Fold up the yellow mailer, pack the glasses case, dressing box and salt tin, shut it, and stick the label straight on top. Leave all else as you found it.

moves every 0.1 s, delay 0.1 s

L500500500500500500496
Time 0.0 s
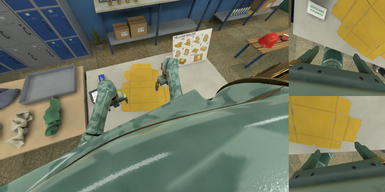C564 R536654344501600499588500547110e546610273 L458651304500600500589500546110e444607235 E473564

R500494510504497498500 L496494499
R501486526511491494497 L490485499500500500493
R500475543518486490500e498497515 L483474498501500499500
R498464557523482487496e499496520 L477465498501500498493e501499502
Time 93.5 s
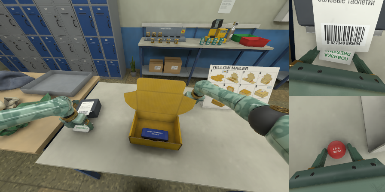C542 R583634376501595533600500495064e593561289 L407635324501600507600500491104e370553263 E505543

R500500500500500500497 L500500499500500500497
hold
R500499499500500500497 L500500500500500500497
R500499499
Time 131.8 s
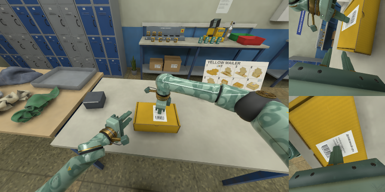C542 R522615337500600500522500597000e581552296 L483603324548525584498596472031e406611230 E505543

R499496472
R499505478499500500500
R499510490
R500511498
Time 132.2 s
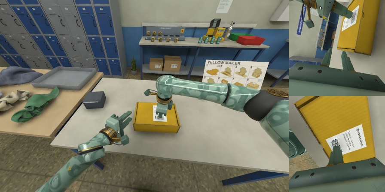C542 R522613329500600501522499597000e586551295 L483603324548525584498596473031e406611230 E505543

R500508499
hold
hold
hold
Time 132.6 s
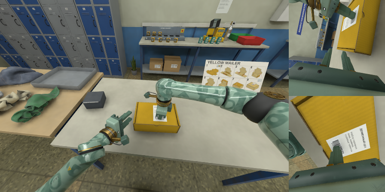C542 R522616329500600500522500597000e585552294 L483603324548525584498596472031e406611230 E505543

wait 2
R501492499
R504481499500500500510
R518473500500500500509
R533474499500500500511
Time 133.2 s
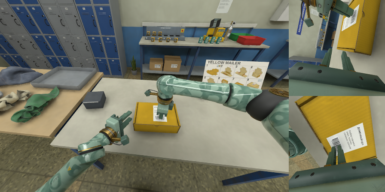C542 R523611328500600500522500597010e587550294 L483603324548525584498596472031e407611230 E505543

R543478499
R547482499499500500513
R548484499
R548485499500499500509
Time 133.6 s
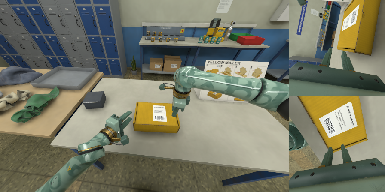C542 R541602328500600500522500597026e600544289 L483603324548525584498596472031e406611230 E505543

R548485499
R546486499500500500505
R538488499
R529491499
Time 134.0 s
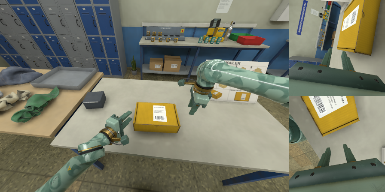C542 R561596328499600500522500598040e613541279 L483603324548525584498596472031e406611230 E505543

R515495500
R505498500
hold
hold
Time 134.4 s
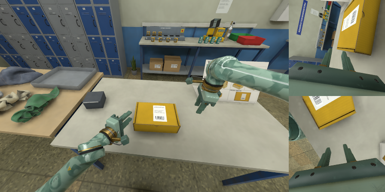C542 R567594328499600500522500598040e617540275 L483603324548525584498596472031e406611230 E505543

hold
hold
hold
hold
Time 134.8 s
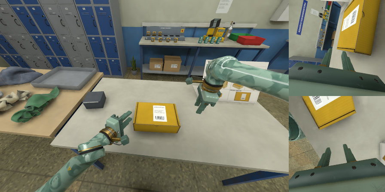C542 R567594328500600500522500598040e617540275 L483603324548525584498596472031e406611230 E505543

hold
hold
hold
hold
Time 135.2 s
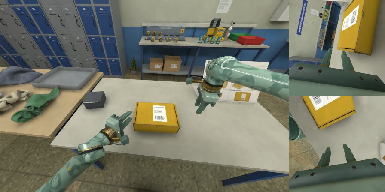C542 R567594328500600500522500598040e617540275 L483603324548525584498596472031e406611230 E505543

done
